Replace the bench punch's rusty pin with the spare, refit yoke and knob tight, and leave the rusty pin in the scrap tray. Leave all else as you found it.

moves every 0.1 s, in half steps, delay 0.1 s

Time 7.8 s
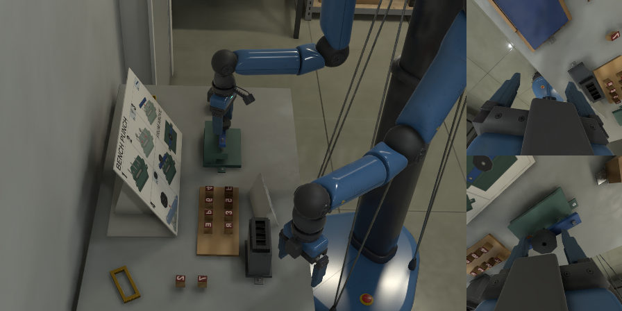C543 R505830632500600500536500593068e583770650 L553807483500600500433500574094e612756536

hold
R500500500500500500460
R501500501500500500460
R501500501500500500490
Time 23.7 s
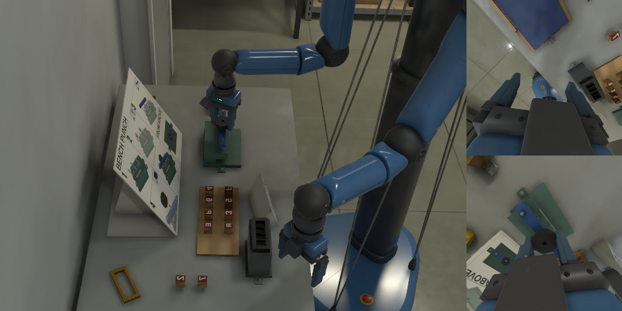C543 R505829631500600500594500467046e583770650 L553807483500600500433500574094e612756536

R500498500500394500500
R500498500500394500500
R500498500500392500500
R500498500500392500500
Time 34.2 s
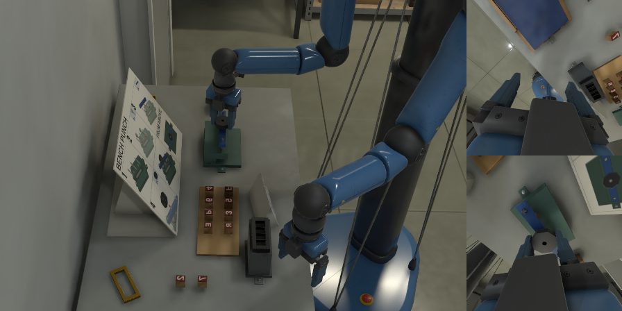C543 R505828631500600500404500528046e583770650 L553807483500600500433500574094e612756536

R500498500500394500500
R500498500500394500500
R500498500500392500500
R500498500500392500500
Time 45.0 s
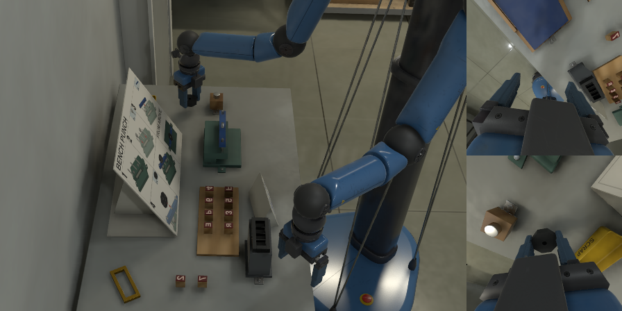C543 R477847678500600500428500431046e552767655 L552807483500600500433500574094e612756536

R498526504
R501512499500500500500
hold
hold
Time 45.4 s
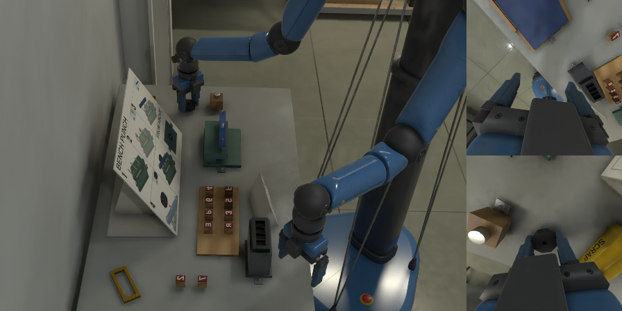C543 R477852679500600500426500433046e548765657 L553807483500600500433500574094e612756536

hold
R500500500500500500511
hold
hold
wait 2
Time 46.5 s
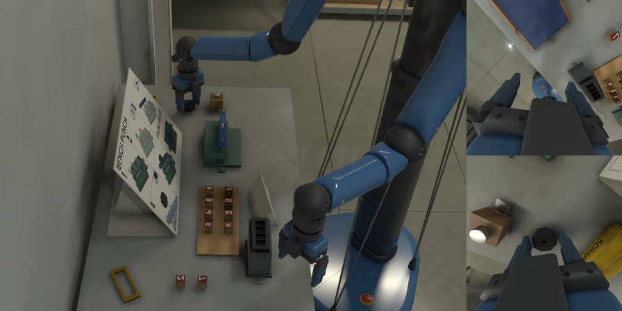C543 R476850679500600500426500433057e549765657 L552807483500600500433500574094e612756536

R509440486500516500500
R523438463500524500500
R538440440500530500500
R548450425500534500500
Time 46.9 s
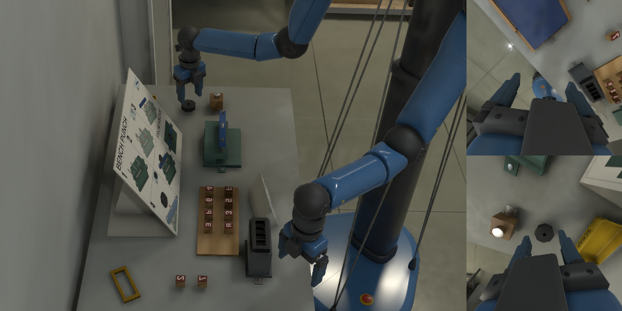C543 R479838675499600500419500442057e556768654 L552807483500600500433500574094e612756536

R553460415499534499500
R556468410499534499500
R558472408499536499500
R558478408499536499500
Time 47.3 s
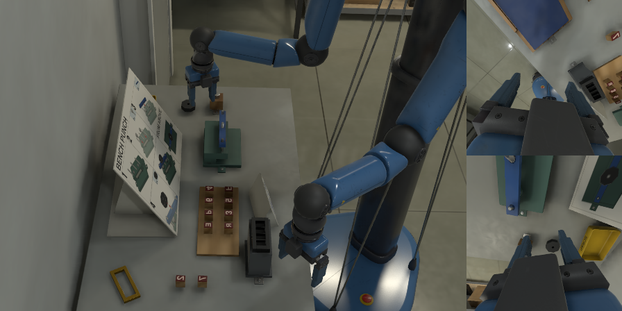C543 R490828657499600500407500465057e570770649 L553807483500600500433500574094e612756536

R556484410499534499500
R550496421499530499500
R541508434500526500500
R525524459500518500500
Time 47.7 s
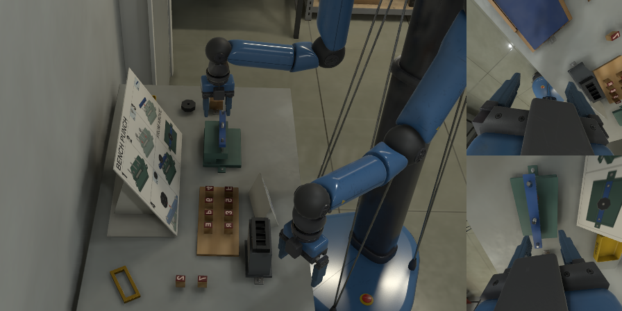C543 R502825637500600501401500489057e581770649 L553807483500600500433500574094e612756536

R511538479499510499500
R503536492497506500500
R501526499
R501514501
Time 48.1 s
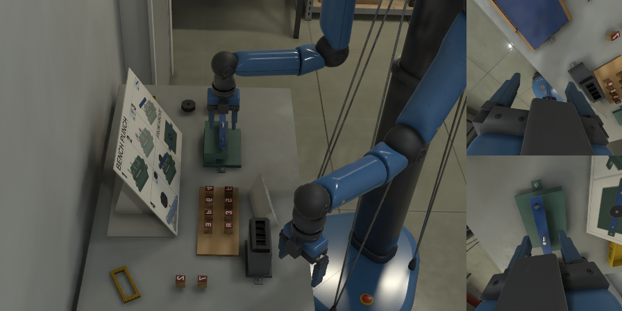C543 R505831631500600500400500499057e583770650 L553807483500600500433500574094e612756536

hold
hold
R500498500500500500460
R500500500500500500460
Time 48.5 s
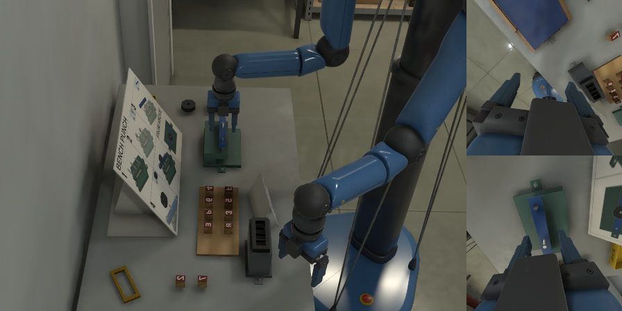C543 R506833631500600500400500500057e583770650 L553807483500600500433500574094e612756536

R500500500500500500460
R500500500500500500460
R500500500500500500463
hold
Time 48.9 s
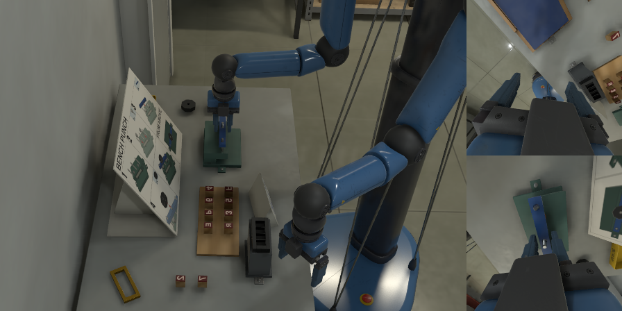C543 R505833631500600500400500500023e583770650 L553807483500600500433500574094e612756536

hold
hold
R500496500
R500486500
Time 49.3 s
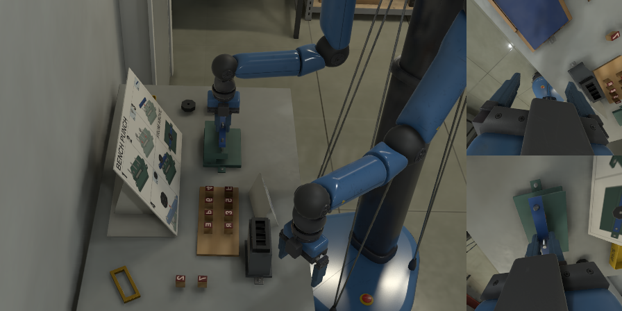C543 R505833631500600500400500500020e583770650 L553807483500600500433500574094e612756536

R500470500
R500460500
R501454499
R506458498
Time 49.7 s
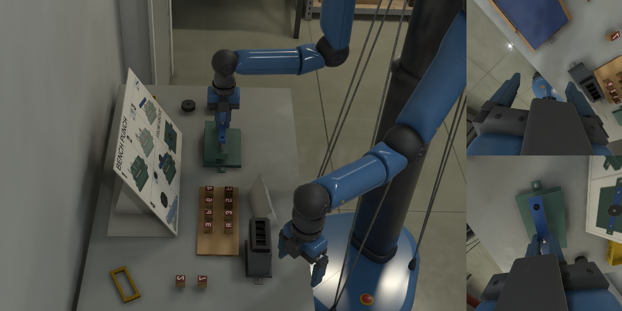C543 R505828631500600500400500500020e583770650 L552807483500600500433500574094e612756536

R514470495
R530492489
R545514481
R560532474
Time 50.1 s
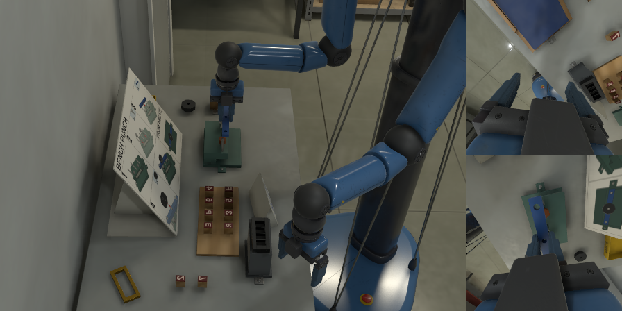C543 R509822630500600500400500500020e586770651 L552807483500600500433500574094e612756536

R571542472
R574550472
R571558472
R561566475
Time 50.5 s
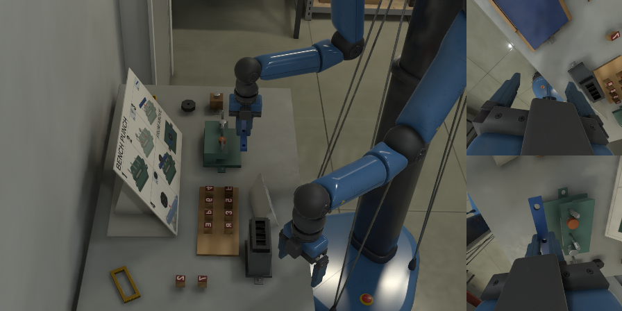C543 R523832624500600500400500500020e596768658 L553807483500600500433500574094e612756536

R546570480
R528564489
R512554495
R503536497
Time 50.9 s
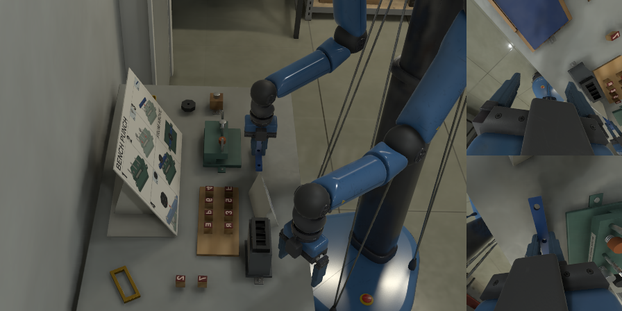C543 R534847619500600500400500500020e597766663 L553807483500600500433500574094e612756536

R501520499
R500508500
hold
hold
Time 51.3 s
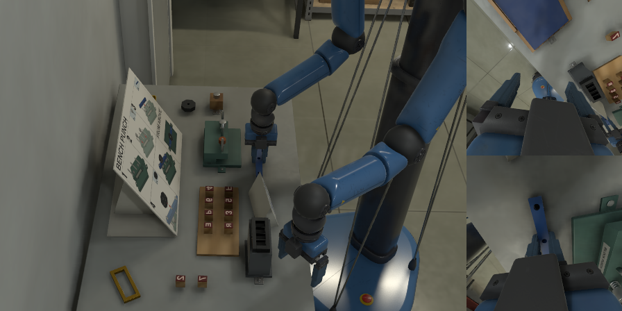C543 R534853619500600500400500500020e596767662 L552807483500600500433500574094e612756536

R500500500500500500520
hold
hold
hold
hold
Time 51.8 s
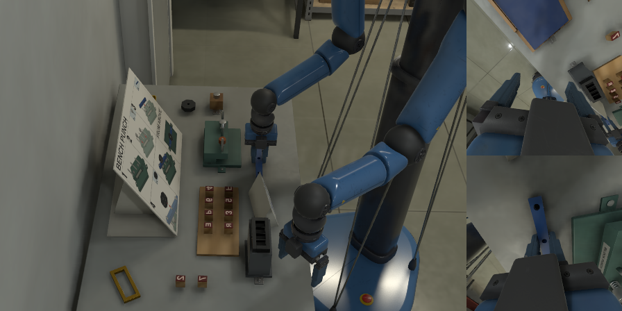C543 R534853619500600500400500500029e596767662 L553807483500600500433500574094e612756536

hold
R501492501
R501478501
R500460500
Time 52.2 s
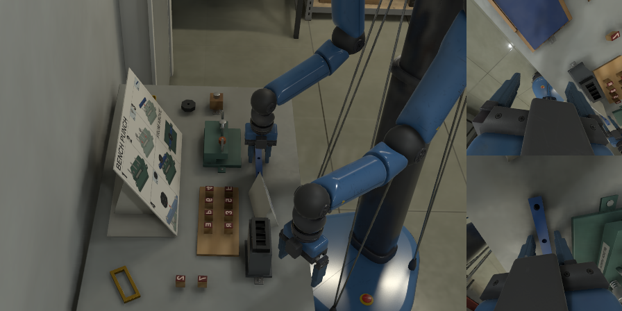C543 R534853619500600500400500500040e596767662 L553807483500600500433500574094e612756536

R497444500
R486430502
R470422503
R449426503
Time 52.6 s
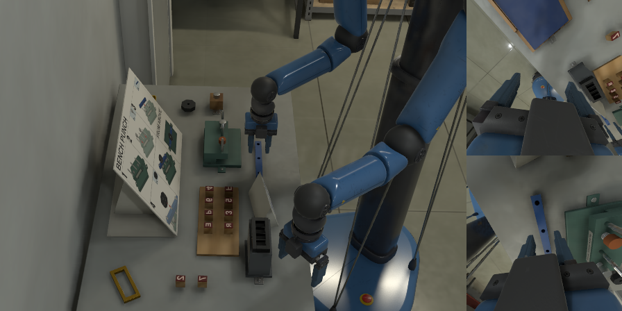C543 R533841619500600500400500500040e598766663 L553807483500600500433500574094e612756536

R426440504
R415458506
R413476505
R427494506
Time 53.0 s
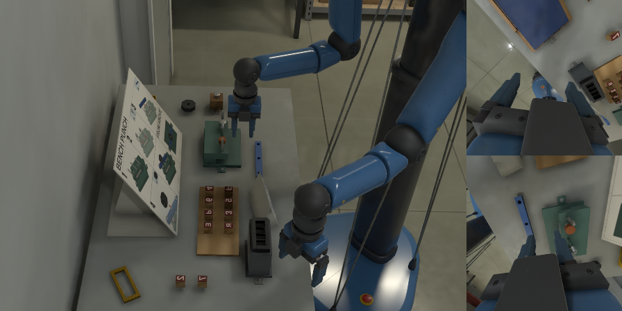C543 R518827620500600500400500500040e590769655 L553807483500600500433500574094e612756536

R447512504
R470528503
R490540501
R499540501
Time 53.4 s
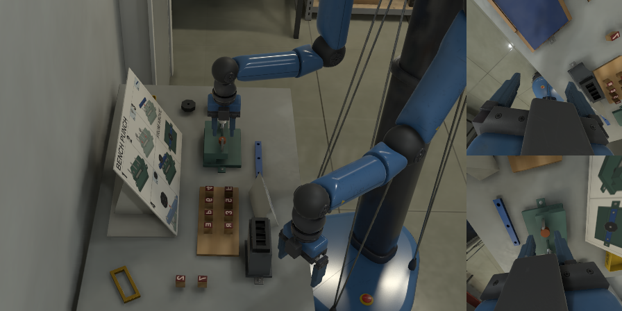C543 R506829621500600500400500500040e580770650 L552807483500600500433500574094e612756536

R500530500
R500518500
R500508500
hold
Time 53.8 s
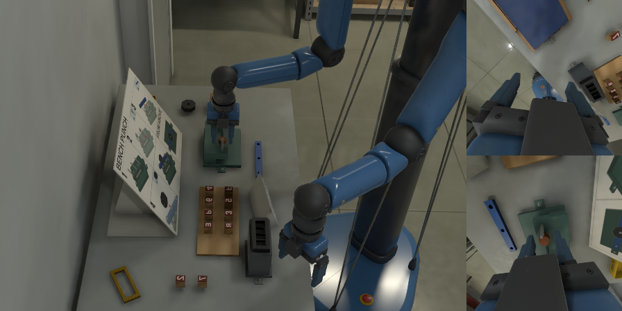C543 R505836621500600500400500500040e580770650 L553807483500600500433500574094e612756536

hold
R500498500500498500460
hold
hold
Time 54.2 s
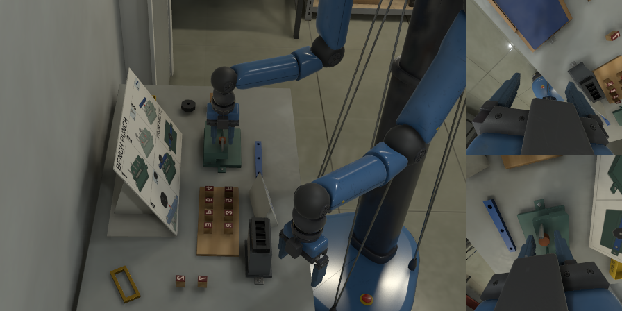C543 R505837621500600500400500499040e580770650 L553807483500600500433500574094e612756536

hold
hold
hold
R500498500
R500486500
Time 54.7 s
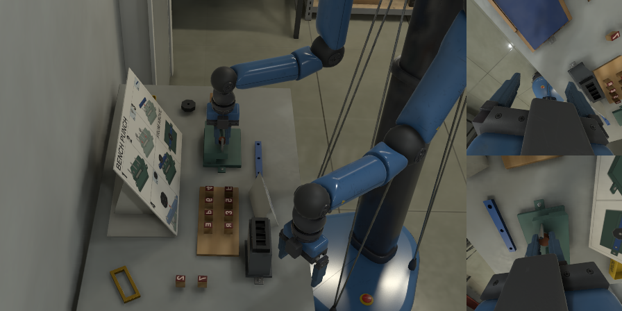C543 R505837621500600500400500499020e580770650 L553807483500600500433500574094e612756536

R500470500
R503460500
R501454501500502500500
R500452503499506499500
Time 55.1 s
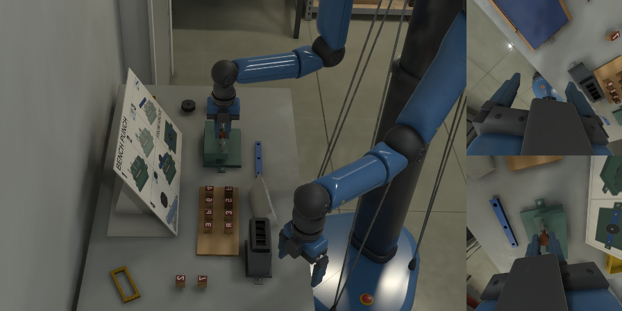C543 R506830621500600500400500499020e580770650 L553807483500600500433500574094e612756536

R497454505497510500500
R485464519494518500500
R473476532492526500500
R462486542490530501500
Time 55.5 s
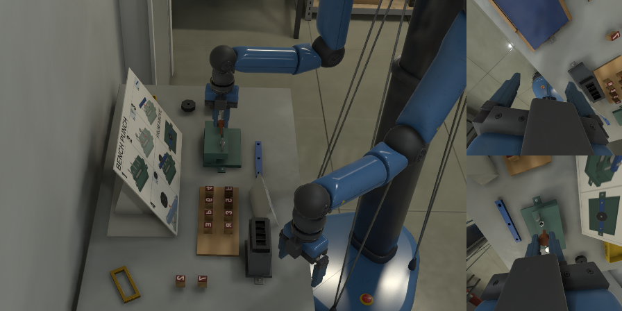C543 R503821624500600496401500510020e580770650 L553807483500600500433500574094e612756536

R456494544490532504500
R454500541490534504500
R451502541490534504500
R450502540491532505500
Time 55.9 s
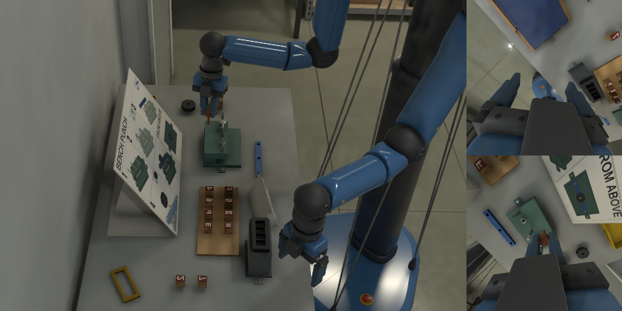C543 R493820634496599488406501535020e576770648 L553807483500600500433500574094e612756536

R448502538491532505500
R448504538491534505500
R445504538491534508500
R444504536491532508500
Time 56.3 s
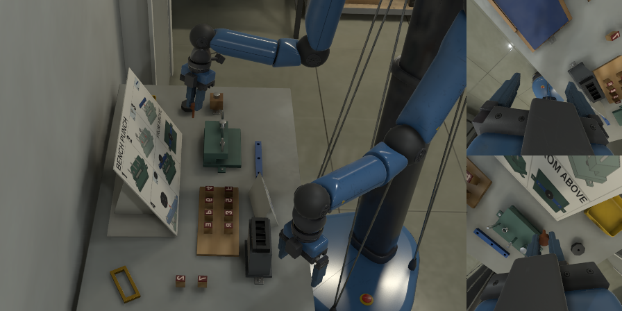C543 R482821642489598483418501558020e569770649 L553807483500600500433500574094e612756536

R446504535493532507500
R444504536494534508500
R444506536494534508500
R443506535492534509500
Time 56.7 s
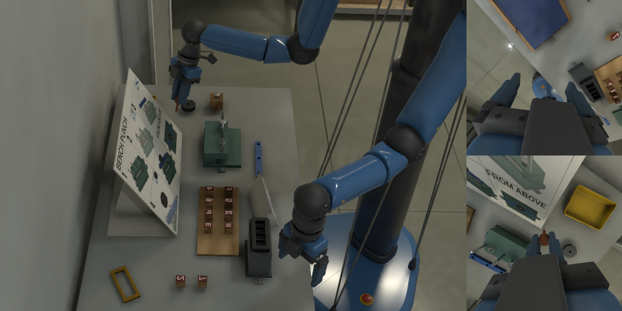C543 R469822651478596481436500576020e562769650 L553807483500600500433500574094e612756536

R443504535494532511500
R444506534497532511500
R441506533497534511500
R440508532497534511500
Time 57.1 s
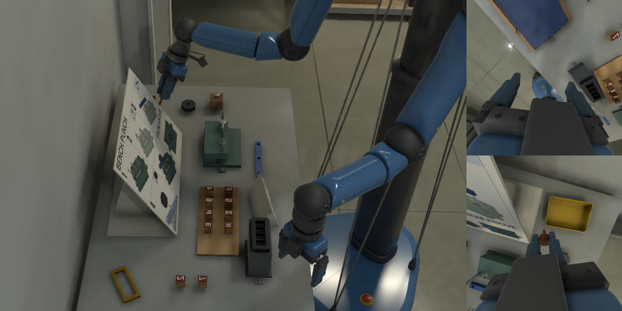C543 R456824658467593484457500590020e555767653 L553807483500600500433500574094e612756536

R443510532497532511500
R443512532497532511500
R444514531498534510500
R452520527499532511500
